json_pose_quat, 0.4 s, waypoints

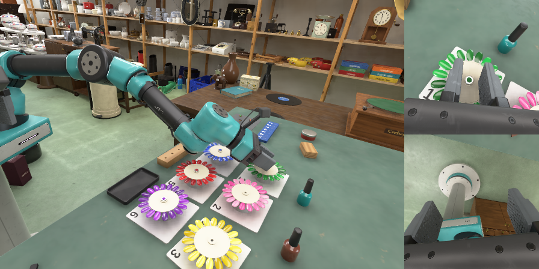R 503 -254 223, 0 0 -100, 0 -100 0, 94. L 1004 41 63, 87 0 -50, 0 -100 0, 25. Camera 890 -495 401, -12 88 -47, 98 17 7
{"right": {"position": [0.503, -0.254, 0.223], "rotation": [0.000, -1.000, 0.000, 0.000], "gripper": 0.094}, "left": {"position": [1.004, 0.041, 0.063], "rotation": [0.002, -0.866, -0.001, -0.500], "gripper": 0.025}}

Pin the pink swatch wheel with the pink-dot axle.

{"left": {"position": [0.956, 0.084, 0.093], "rotation": [0.004, -0.866, -0.005, -0.500]}}
